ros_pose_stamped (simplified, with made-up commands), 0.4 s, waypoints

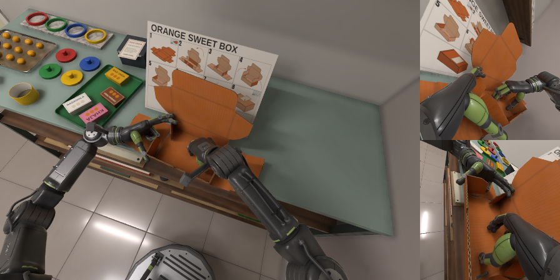R 516 143 878, -1 -2 -100, 49 87 -2, 58, tips 15 10 124, 23 83 125, 7 84 125, -10 40 66, -21 39 60. L 494 278 914, -7 -99 -12, -98 9 -20, 96, tips 16 23 119, 25 -145 95, 18 -132 116, -10 -37 59, -21 -38 54. Base. Camera 299 24 1510, 43 18 -89, 49 -87 6
right_pose: {position: {x: 0.5160, y: 0.1432, z: 0.8782}, orientation: {x: -0.251, y: -0.968, z: 0.010, w: 0.000}}
right_gripper: {position: 0.0580}
right_thumb: {thumb_x: 0.0153, thumb_y: 0.0103, thumb_z: 0.1243}
right_index: {index_x: 0.0232, index_y: 0.0830, index_z: 0.1251}
right_middle: {middle_x: 0.0067, middle_y: 0.0836, middle_z: 0.1254}
right_ring: {ring_x: -0.0096, ring_y: 0.0404, ring_z: 0.0660}
right_little: {little_x: -0.0215, little_y: 0.0390, little_z: 0.0598}
left_pose: {position: {x: 0.4941, y: 0.2776, z: 0.9140}, orientation: {x: 0.452, y: -0.596, z: 0.498, w: 0.439}}
left_gripper: {position: 0.0960}
left_thumb: {thumb_x: 0.0160, thumb_y: 0.0227, thumb_z: 0.1189}
left_index: {index_x: 0.0254, index_y: -0.1447, index_z: 0.0948}
left_middle: {middle_x: 0.0178, middle_y: -0.1321, middle_z: 0.1162}
left_ring: {ring_x: -0.0096, ring_y: -0.0373, ring_z: 0.0588}
left_little: {little_x: -0.0210, little_y: -0.0378, little_z: 0.0545}
base: {forward: 0.0000, left: 0.0000, turn_left: 0.000}

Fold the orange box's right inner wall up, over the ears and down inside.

right_pose: {position: {x: 0.5137, y: 0.1403, z: 0.8709}, orientation: {x: -0.250, y: -0.968, z: 0.024, w: 0.007}}
right_gripper: {position: 0.0554}
right_thumb: {thumb_x: 0.0148, thumb_y: 0.0104, thumb_z: 0.1245}
right_index: {index_x: 0.0232, index_y: 0.0821, index_z: 0.1254}
right_middle: {middle_x: 0.0068, middle_y: 0.0763, middle_z: 0.1252}
right_ring: {ring_x: -0.0096, ring_y: 0.0404, ring_z: 0.0651}
right_little: {little_x: -0.0211, little_y: 0.0390, little_z: 0.0593}
left_pose: {position: {x: 0.4960, y: 0.2778, z: 0.9035}, orientation: {x: 0.466, y: -0.581, z: 0.486, w: 0.458}}
left_thumb: {thumb_x: 0.0146, thumb_y: 0.0022, thumb_z: 0.1257}
left_index: {index_x: 0.0228, index_y: -0.1429, index_z: 0.0981}
left_middle: {middle_x: 0.0059, middle_y: -0.1236, middle_z: 0.1222}
left_ring: {ring_x: -0.0097, ring_y: -0.0372, ring_z: 0.0584}
left_little: {little_x: -0.0205, little_y: -0.0379, little_z: 0.0547}
base: {forward: 0.0001, left: 0.0000, turn_left: 0.001}
